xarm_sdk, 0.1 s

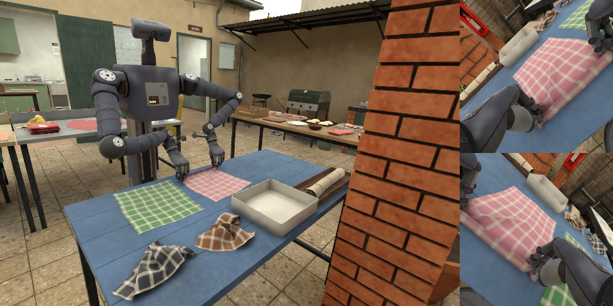R 305 13 22, 0 0 -100, 100 9 0, 0, tips 16 48 120, 28 53 124, 4 56 125, -12 51 122, -28 53 109. L 308 232 24, -1 -1 -100, -98 19 1, 0, tips 15 -41 125, 22 -53 127, 4 -50 125, -13 -47 122, -28 -49 109. Base. Camera 1220 -620 529, -65 69 -32, 72 69 4
right.set_servo_cartesian([304.5, 13.0, 21.6, -180.0, 0.0, 95.4])
right.set_gripper_position(0)
right.move_thumb(15.8, 48.0, 120.4)
right.move_index(27.7, 52.9, 124.2)
right.move_middle(4.0, 55.8, 125.0)
right.move_ring(-12.3, 50.8, 122.0)
right.move_little(-27.9, 52.9, 109.5)
left.set_servo_cartesian([307.8, 231.8, 23.6, 179.7, -0.4, -100.7])
left.set_gripper_position(0)
left.move_thumb(15.3, -40.5, 124.6)
left.move_index(22.0, -53.2, 126.5)
left.move_middle(4.0, -50.1, 125.3)
left.move_ring(-12.8, -46.5, 121.6)
left.move_little(-27.5, -49.1, 109.2)
base.move(0.0, 0.0, 0.0)

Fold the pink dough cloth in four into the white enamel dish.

right.set_servo_cartesian([316.3, 12.5, 37.5, -180.0, 0.0, 95.4])
right.move_thumb(19.6, 74.5, 104.3)
right.move_index(19.4, 36.9, 117.0)
right.move_middle(4.4, 44.8, 119.8)
right.move_ring(-12.3, 49.8, 122.0)
right.move_little(-27.9, 51.8, 109.5)
left.set_servo_cartesian([318.6, 234.0, 37.4, 179.8, 0.1, -100.7])
left.move_thumb(21.2, -80.0, 101.4)
left.move_index(18.3, -26.4, 113.5)
left.move_middle(5.0, -38.6, 118.9)
left.move_ring(-12.7, -46.5, 121.7)
left.move_little(-27.5, -49.6, 109.1)
base.move(0.2, 0.0, 0.0)
